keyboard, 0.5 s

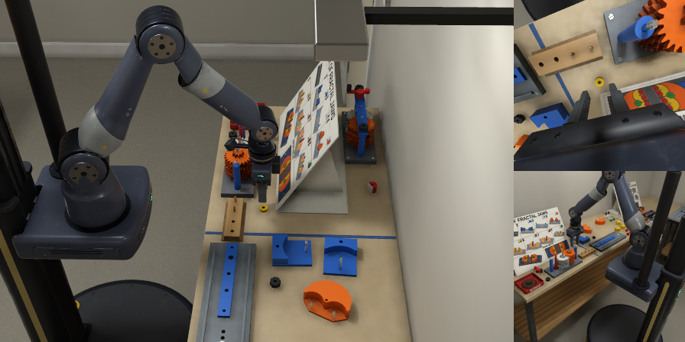R -11 1154 1212, 0 100 0, 6 0 100, 38. Base. Camera 2022, -2 67 75, 100 2 0

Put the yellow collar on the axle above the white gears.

> d1 f18
